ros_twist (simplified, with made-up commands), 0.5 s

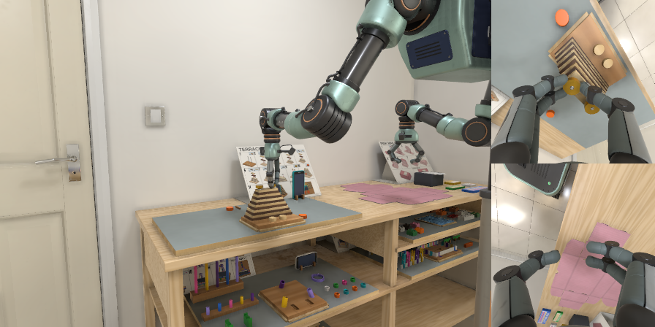R 422 -229 192, 0 0 -100, 87 50 0, 35, tips 0 -26 130, 12 26 131, -12 25 131. L 438 393 149, 0 0 -100, -81 59 0, 16, tips 0 17 144, 12 -16 145, -12 -16 145. Base. Camera -496 835 326, 93 -34 -10, -34 -94 -2

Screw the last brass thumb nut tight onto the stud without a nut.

right_twist: {linear: {x: 0.000, y: 0.000, z: 0.000}, angular: {x: 0.00, y: 0.00, z: 0.00}}
right_gripper: {position: 0.035}
right_thumb: {thumb_x: 0.000, thumb_y: 0.000, thumb_z: 0.000}
right_index: {index_x: 0.000, index_y: 0.000, index_z: 0.000}
right_middle: {middle_x: 0.000, middle_y: 0.000, middle_z: 0.000}
left_twist: {linear: {x: -0.001, y: 0.000, z: -0.002}, angular: {x: 0.00, y: -0.02, z: 0.09}}
left_gripper: {position: 0.020}
left_thumb: {thumb_x: 0.000, thumb_y: 0.059, thumb_z: 0.029}
left_index: {index_x: 0.000, index_y: -0.043, index_z: 0.017}
left_middle: {middle_x: 0.000, middle_y: -0.042, middle_z: 0.017}
cmd_vel: {linear: {x: 0.000, y: 0.000}, angular: {z: 0.000}}
